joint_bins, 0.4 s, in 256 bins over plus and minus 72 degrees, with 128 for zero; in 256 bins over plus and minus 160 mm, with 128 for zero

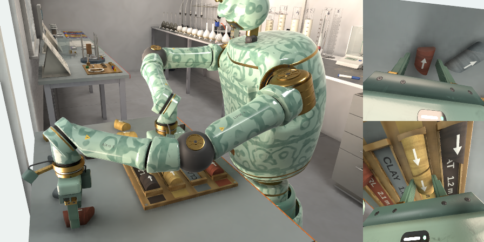R joints 109 -6 -106 91 -112 87 -31, 421 98 38, 0 0 -100, 98 21 0, 41. L joints 83 23 -53 51 97 -120 -115, 675 268 27, 0 2 -100, 7 -100 -2, 66. Torso joints 196. Base. Camera 544 888 526, -19 -90 -39, -98 20 2

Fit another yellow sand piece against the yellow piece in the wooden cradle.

126 127 127 127 127 127 128 130 127 128 128 128 126 131 126 76 128 128 128 128
